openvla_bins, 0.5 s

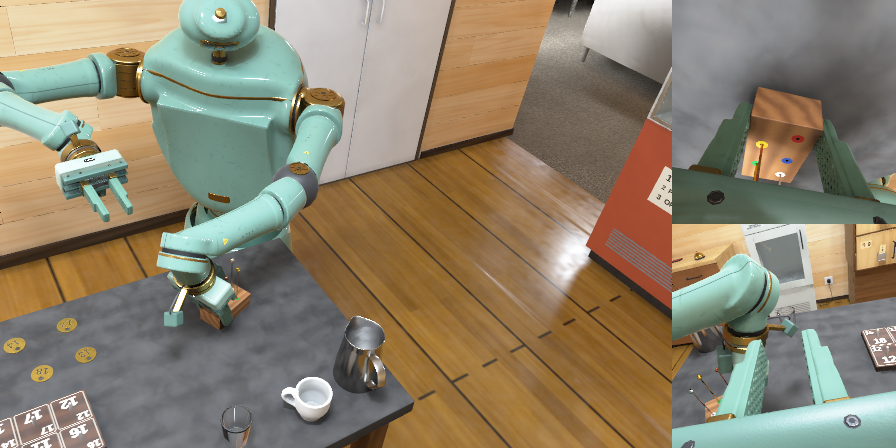R -375 -24 1041, 59 67 -45, -77 31 -55, 30. L -229 165 1155, 7 57 82, -84 -41 36, 49. Camera 893, 12 -78 -61

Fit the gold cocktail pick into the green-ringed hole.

128 128 128 128 128 128 69 128 130 130 128 128 128 92
